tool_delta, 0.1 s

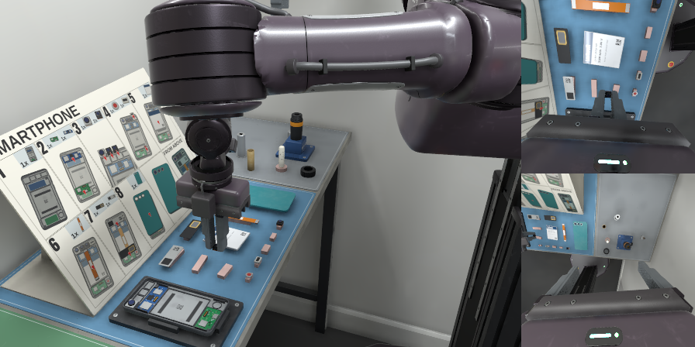R 40 169 1015, 0 100 0, 17 0 99, 110. L -79 491 647, 0 100 0, 94 0 -35, 11. Base. Camera 548, 0 48 88, 100 1 0

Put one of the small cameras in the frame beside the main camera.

R500500500500500500500 L461477499500500500497 B500500500
